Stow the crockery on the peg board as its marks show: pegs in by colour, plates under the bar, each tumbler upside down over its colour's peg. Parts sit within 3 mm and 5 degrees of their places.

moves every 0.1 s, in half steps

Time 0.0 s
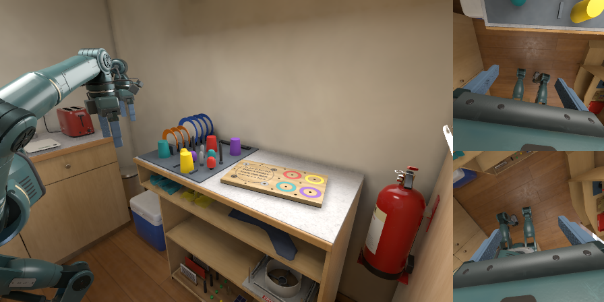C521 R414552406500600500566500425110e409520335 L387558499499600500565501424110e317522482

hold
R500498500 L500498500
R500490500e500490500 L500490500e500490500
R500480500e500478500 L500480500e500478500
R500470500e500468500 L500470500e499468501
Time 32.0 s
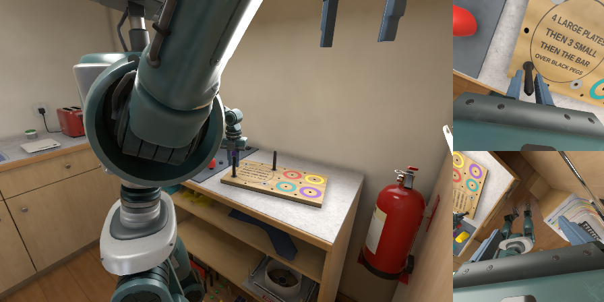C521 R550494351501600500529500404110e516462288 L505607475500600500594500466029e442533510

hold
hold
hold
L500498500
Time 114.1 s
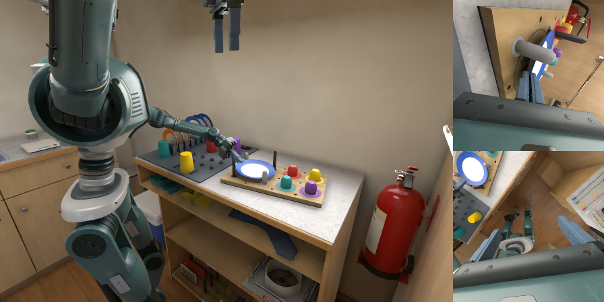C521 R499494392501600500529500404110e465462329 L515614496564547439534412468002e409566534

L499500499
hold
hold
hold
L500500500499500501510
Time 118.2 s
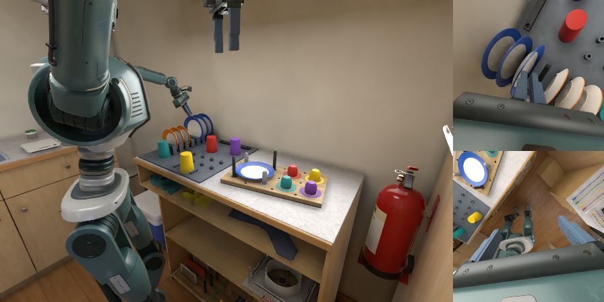C521 R499494392501600500529500404110e465462329 L441575593542590515465531412007e360503543

L468486547515530505500
L477494536511524503500
L491504522507516502500
L497506511504508501500
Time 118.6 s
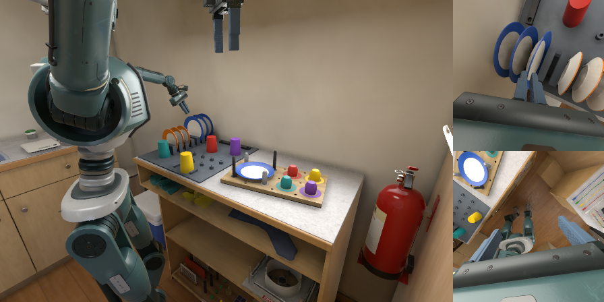C521 R499494392501600500529500404110e465462329 L437574600542589515452536420007e360504543

hold
hold
L500500500
hold
L501502501500500500517
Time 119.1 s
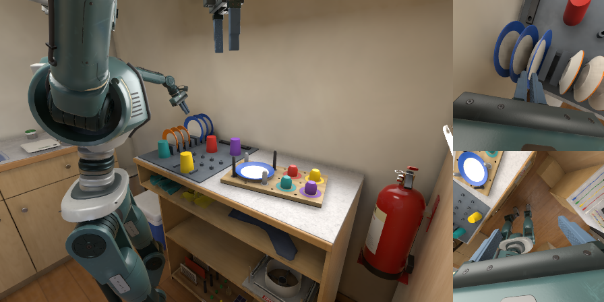C521 R499494392501600500529500404110e465462329 L437574600542589515451537421008e360505543

L503506500
L506512500
L510520502500502500500
L511524503
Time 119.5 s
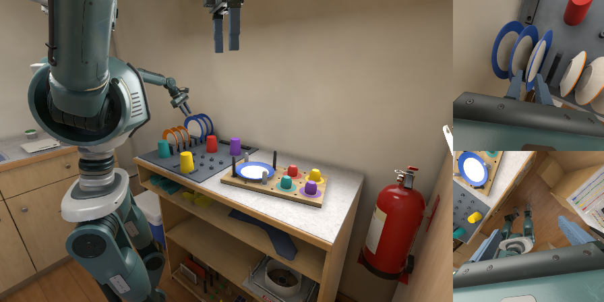C521 R499494392501600500529500404110e465462329 L438577600542589515450537421024e361506544

L513524504
L511520503
L507514502
L504508501
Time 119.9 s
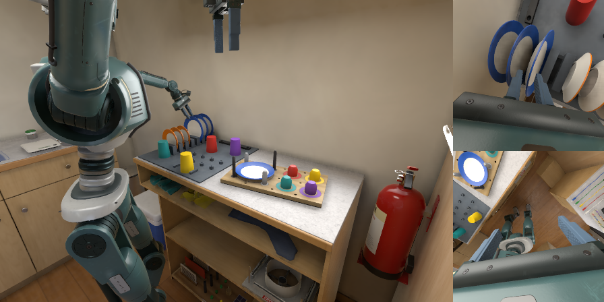C521 R499494392501600500529500404110e465462329 L440581601542589515450537421024e364508545

hold
hold
hold
L500500500500500500476
hold
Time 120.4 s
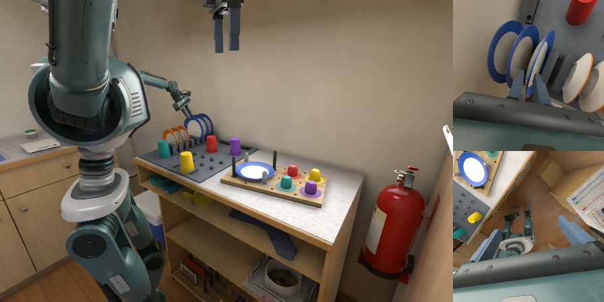C521 R499494392501600500529500404110e465462329 L440581601542589515450537421014e364508546

hold
hold
hold
hold
L500494500500502500500
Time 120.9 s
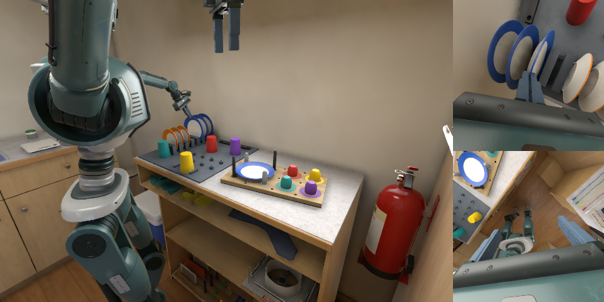C521 R499494392501600500529500404110e465462329 L440581601542589515451537421002e364508546

L500486500
L500468500
L500450500
L503436497
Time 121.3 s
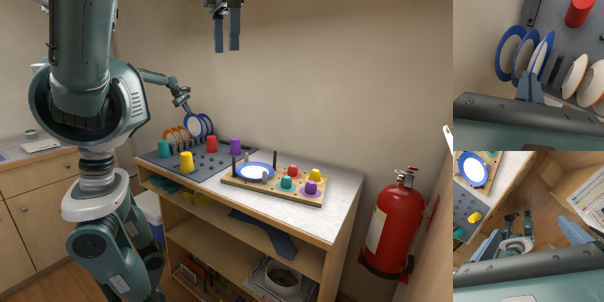C521 R499493392501600500529500404110e465462329 L440574601542589515450537422003e363507545

L510430490
L526432478
L543436464
L559446452
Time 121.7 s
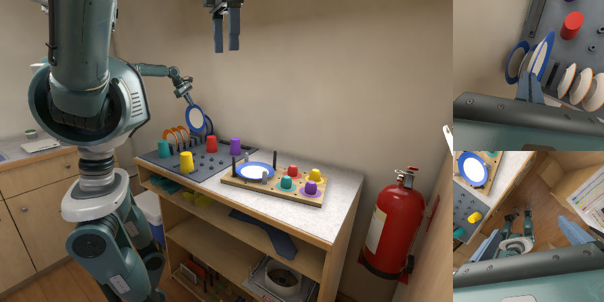C521 R499493392501600500529500404110e465462329 L447560596542589515450537422002e362506544

L569456442497500500500
L569468436490500501500
L561482436483500502500
L551498437476500504500
